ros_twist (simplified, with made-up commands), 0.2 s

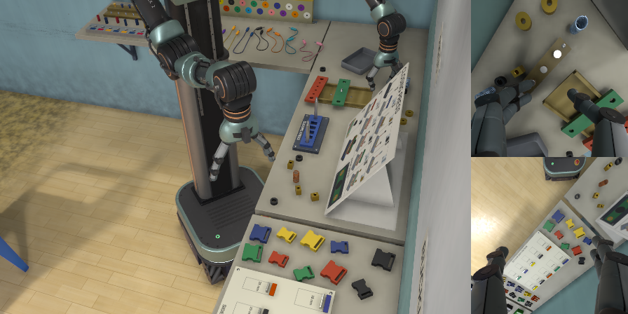R 619 -171 322, 0 0 -100, 0 100 0, 126, tips 0 -75 146, 12 74 147, -12 74 147. L 264 554 77, -1 0 -100, -10 -99 0, 55, tips 0 37 145, 12 -35 146, -12 -36 146. Base. Camera 1375 -484 1102, -68 27 -68, 43 90 -8

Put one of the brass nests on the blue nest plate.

right_twist: {linear: {x: 0.000, y: 0.000, z: 0.000}, angular: {x: 0.00, y: 0.00, z: 0.00}}
right_gripper: {position: 0.126}
right_thumb: {thumb_x: 0.000, thumb_y: 0.000, thumb_z: 0.000}
right_index: {index_x: 0.000, index_y: 0.000, index_z: 0.000}
right_middle: {middle_x: 0.000, middle_y: 0.000, middle_z: 0.000}
left_twist: {linear: {x: 0.074, y: 0.175, z: -0.038}, angular: {x: 0.02, y: 0.02, z: 0.40}}
left_gripper: {position: 0.056}
left_thumb: {thumb_x: 0.000, thumb_y: 0.000, thumb_z: 0.000}
left_index: {index_x: 0.000, index_y: 0.000, index_z: 0.000}
left_middle: {middle_x: 0.000, middle_y: 0.000, middle_z: 0.000}
cmd_vel: {linear: {x: 0.000, y: 0.000}, angular: {z: 0.00}}
